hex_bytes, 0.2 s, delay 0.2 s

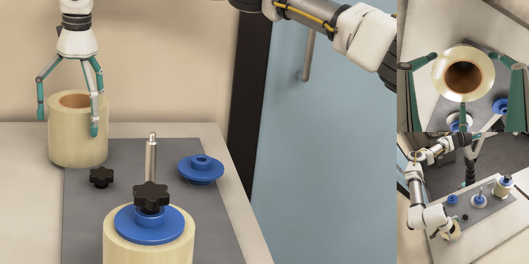R -220 600 1284, 0 100 0, 100 0 6, 145, tips 0 -79 199, 68 39 200, -68 39 200. Base. Camera 1524, 3 43 90, 100 -7 0

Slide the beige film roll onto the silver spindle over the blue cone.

8008008008008008003128008257F77EA7ED80281B7F3801800800800
